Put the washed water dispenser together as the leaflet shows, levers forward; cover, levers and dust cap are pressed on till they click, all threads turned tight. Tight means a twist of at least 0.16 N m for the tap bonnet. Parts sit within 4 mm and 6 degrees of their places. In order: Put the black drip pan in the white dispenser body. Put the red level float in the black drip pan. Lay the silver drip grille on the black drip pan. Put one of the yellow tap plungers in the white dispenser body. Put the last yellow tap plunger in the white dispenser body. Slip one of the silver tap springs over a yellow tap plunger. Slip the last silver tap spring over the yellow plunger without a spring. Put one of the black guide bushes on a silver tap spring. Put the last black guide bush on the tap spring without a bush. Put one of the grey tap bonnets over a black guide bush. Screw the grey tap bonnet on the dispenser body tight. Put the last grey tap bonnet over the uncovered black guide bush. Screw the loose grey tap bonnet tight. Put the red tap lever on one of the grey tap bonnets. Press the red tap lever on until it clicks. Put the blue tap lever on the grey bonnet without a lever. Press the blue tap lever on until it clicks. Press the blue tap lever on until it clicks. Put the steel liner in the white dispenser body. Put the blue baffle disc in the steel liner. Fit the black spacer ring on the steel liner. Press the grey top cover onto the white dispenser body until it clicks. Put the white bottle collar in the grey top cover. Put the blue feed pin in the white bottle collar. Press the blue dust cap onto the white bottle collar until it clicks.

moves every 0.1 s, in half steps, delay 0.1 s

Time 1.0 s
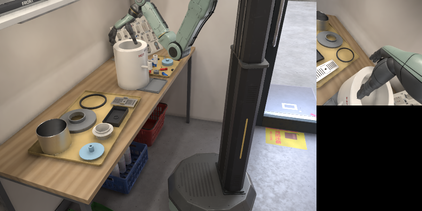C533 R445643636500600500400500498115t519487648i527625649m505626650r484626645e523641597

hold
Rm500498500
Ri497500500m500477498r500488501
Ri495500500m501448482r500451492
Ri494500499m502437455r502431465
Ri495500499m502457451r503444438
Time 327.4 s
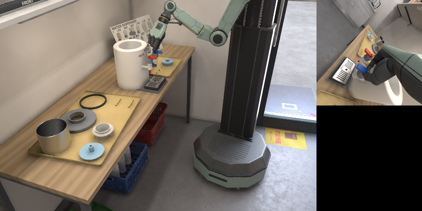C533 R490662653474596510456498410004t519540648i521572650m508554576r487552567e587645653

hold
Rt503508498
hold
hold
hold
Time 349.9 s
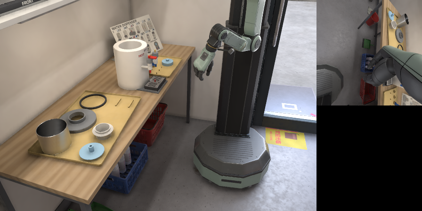C533 R561681595512589543423536448012t519534649i521578650m508553590r487549579e632651643

B500500515
R498500502 B502500504
B509500500
B520500499
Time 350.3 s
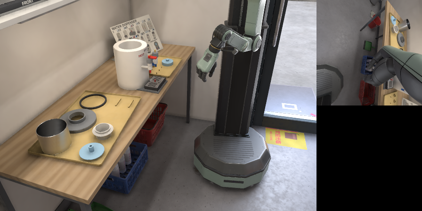C533 R563681592510589544425536445012t519534649i521578650m508553590r487549579e632651643

B532500499
B541500499
B548500499
B553500500
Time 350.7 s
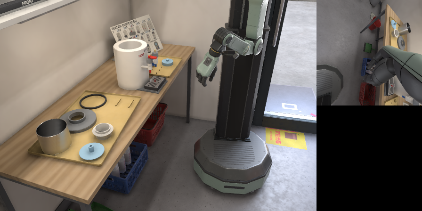C533 R561681576511589543425536445012t519534649i521578650m508553590r487549579e631651630

B555500500
B555500500
B553500500
B548500500
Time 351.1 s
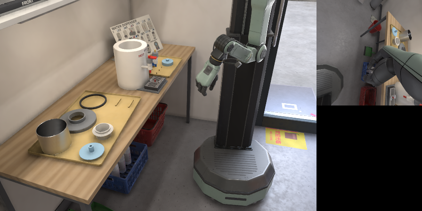C533 R558681552511589544425536445012t519534649i521578650m508553590r487549579e628651606

B540500500
B531500500
B521500500
B509500500
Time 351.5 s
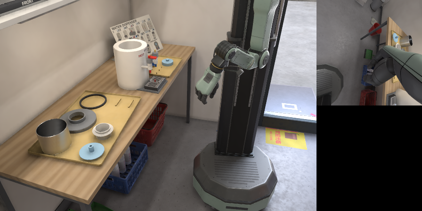C533 R556681535511589544425536445012t519534649i521578650m508553590r487549579e625651588

B502500499
B500500497
B499500494
B499500490
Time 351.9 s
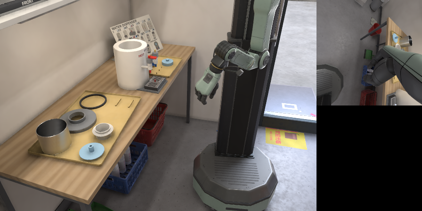C533 R555681535511589544424536445012t519534649i521578650m508553590r487549579e625651585

B500500487
B500500484
B500500480
B500500477
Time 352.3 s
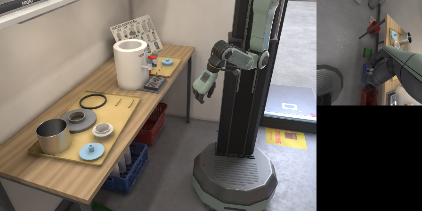C533 R553681538513589543422536449012t519534649i521578650m508553590r487549579e624651585

B500500475
B500500473
B500500469
B500500466
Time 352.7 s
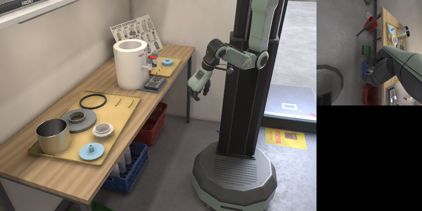C533 R548681544516589542418536455012t519534649i521578650m508553590r487549579e623651585

B500500464
B500500462
B500500459
B500500456
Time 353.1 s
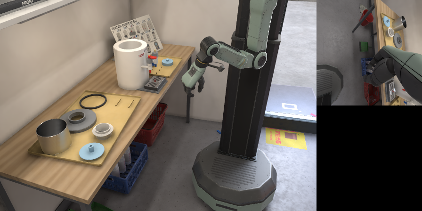C533 R541681553521589540414536465012t519534649i521578650m508553590r487549579e621651586

B500500453
R498500502 B500500451
B500500449
B500500448
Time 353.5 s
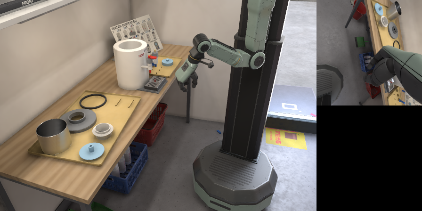C533 R535681566527589536409536478012t519534649i521578650m508553590r487549579e619651586

B500500445
B500500443
B500500441
B500500440
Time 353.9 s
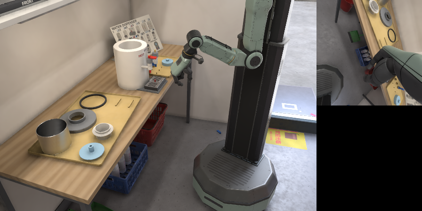C533 R530681582533589531407536494012t519534649i521578650m508553590r487549579e616651587

B500500438
B500500437
B500500435
B500500434
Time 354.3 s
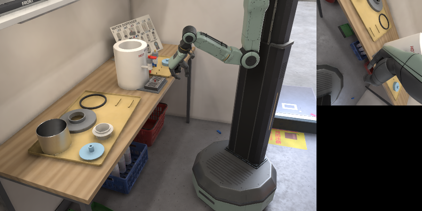C533 R528681598537589525407536510012t519534649i521578650m508553590r487549579e614651589

B500500433
B500500432
B500500431
B500500431
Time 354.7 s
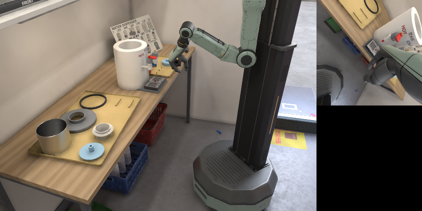C533 R530681621542589516412536531012t519534649i521578650m508553590r487549579e611651591

B500500430
B500500429
B500500429
B500500429
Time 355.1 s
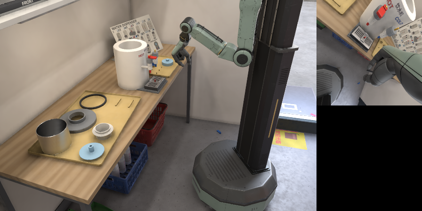C533 R537681641545589506421536550012t519534649i521578650m508553590r487549579e609651594

B500500429
B500500429
B500500429
B500500429
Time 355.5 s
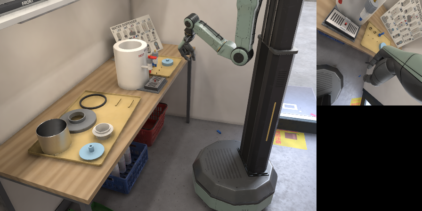C533 R548681659545589496434536566012t519534649i521578650m508553590r487549579e608651597

B500500430
B500500431
B500500432
B500500432
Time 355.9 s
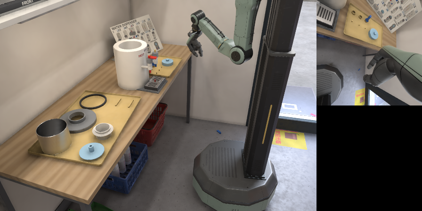C533 R562681674543589486450536579012t519534649i521578650m508553590r487549579e608651601

B500500433
B500500434
B500500436
B500500437
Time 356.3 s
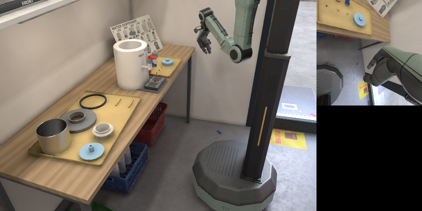C533 R578681685539589478467536587012t519534649i521578650m508553590r487549579e608651604

B500500439
B500500440
B500500442
B500500444
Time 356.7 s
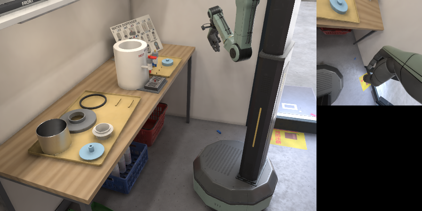C533 R595681692534589471484536592012t519534649i521578650m508553590r487549579e609651607

B500500446
B500500448
B500500450
B500500452
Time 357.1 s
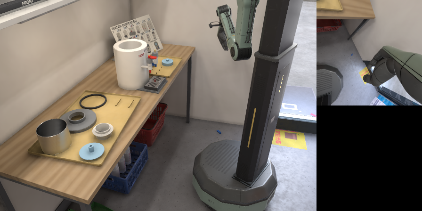C533 R610681696529589466500536593012t519534649i521578650m508553590r487549579e610651610

B500500455
B500500457
B500500460
B500500462
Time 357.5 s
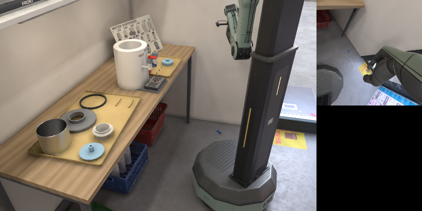C533 R624681697524589462513536592012t519534649i521578650m508553590r487549579e611651611

B500500465
R498500500 B500500468
B500500470
B500500473
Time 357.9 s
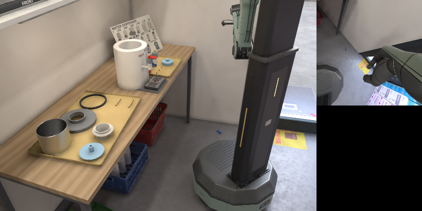C533 R634681696520589460523536591012t519534649i521578650m508553590r487549579e612651613

B500500476
B500501479
B500501482
B500501485
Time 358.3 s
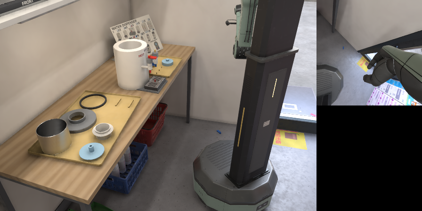C533 R641681695517589458529536589012t519534649i521578650m508553590r487549579e613651614

B500501488
B500501491
B500501494
hold
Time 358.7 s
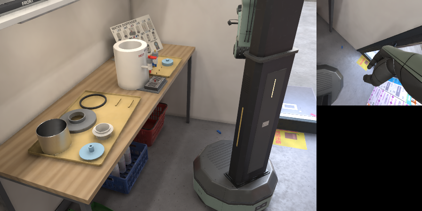C533 R644681695515589458532536588012t519534649i521578650m508553590r487549579e614651614

hold
R495512528504508502500
R490526560510518502500
R486538586514528502500
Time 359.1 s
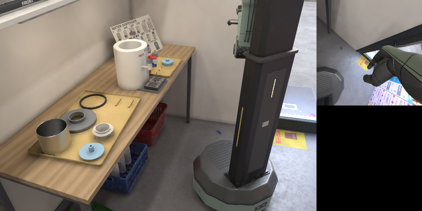C533 R643683699512590459536534587012t519534649i521578650m508553590r487549579e614652615

R483544601520536503500
R481546605526542501500
R481546603528546499500
R481544601530548497500
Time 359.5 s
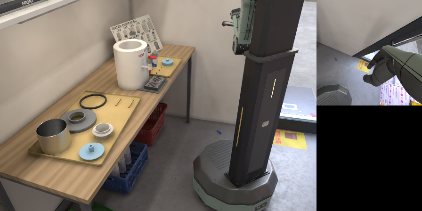C533 R639693722501596471560522577012t519534649i521578650m508553590r487549579e616651627

R479544599530546495500
R479544597526542495500
R481542595524540493500
R482536585520532491500
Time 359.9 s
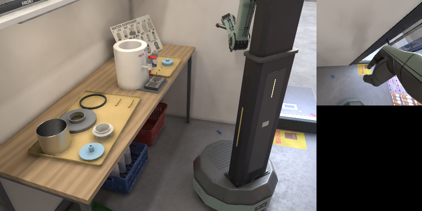C533 R634703744498599490583507555012t519534649i521578650m508553590r487549579e615649642

R484532570516524494500
R487524552512516496500
R491514534508510498500
R496506518
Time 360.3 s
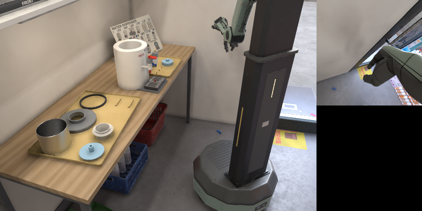C533 R631710759501600500591499540012t519534649i521578650m508553590r487549579e612645656

R500502506
hold
hold
hold
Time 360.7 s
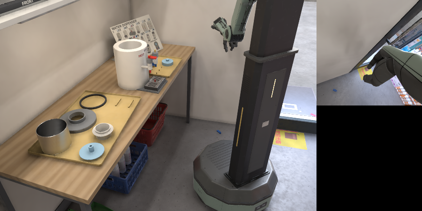C533 R631710760501600501592498539012t519534649i521578650m508553590r487549579e612644659

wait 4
R500502500
R500508500e500506502
R500514500e500514502
R500518500e500522500
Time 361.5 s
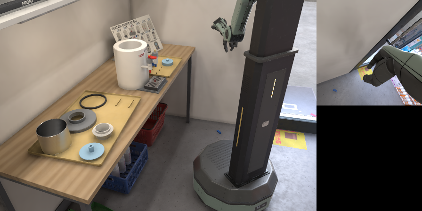C533 R631711760501600501592498539012t519534649i521578650m508553590r487549579e612644659

R500524500e500528500
R500532500e500534502
R500538500e500538502
R500544500e500540502
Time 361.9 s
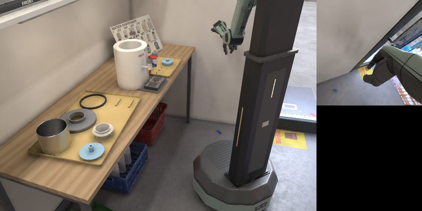C533 R631716760501600501592498539012t519534649i521578650m508553590r487549579e612650659

R500548500e500540502
R500548500e500540502
R500544500e500540502
R500540500e500540500
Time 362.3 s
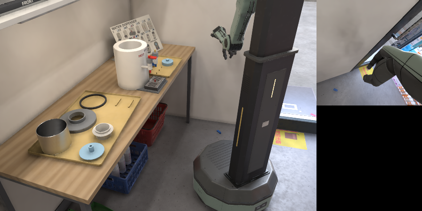C533 R631727761501600501592498539012t519534649i521578650m508553590r487549579e612659659

R500536500e500540500
R500538500e500540500
R500540500e500540500
R500540500e500540500
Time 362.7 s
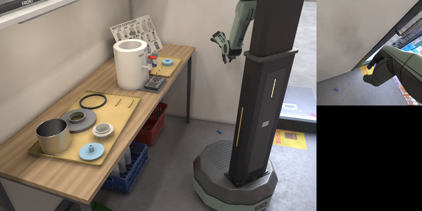C533 R631736761501600501592498539012t519534649i521578650m508553590r487549579e611668659

R500538500e500540500
R500540498e500540500
R500540498e500540500
R500538500e500540500
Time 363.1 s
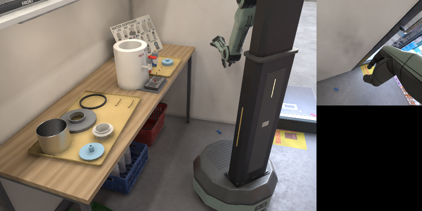C533 R631745761501600501592498539012t519534649i521578650m508553590r487549579e611677659

R500540502e500540502
R500540500e500540502
R500538500e500540500
R500538500e500540500
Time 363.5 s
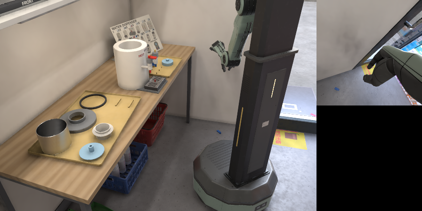C533 R631754761501600501592498539012t519534649i521578650m508553590r487549579e611686659

R500538500e500540500
R500542500e500540500
R500542500e500540500
R500538500e500540500
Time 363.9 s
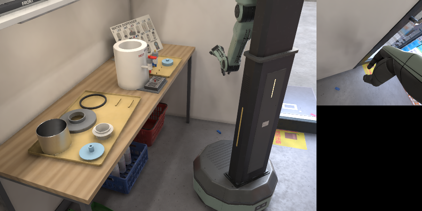C533 R631763761501600501592498539012t519534649i521578650m508553590r487549579e611695659

R500536500e500540500
R500540498e500540500
R500540498e500540500
R500538500e500540500
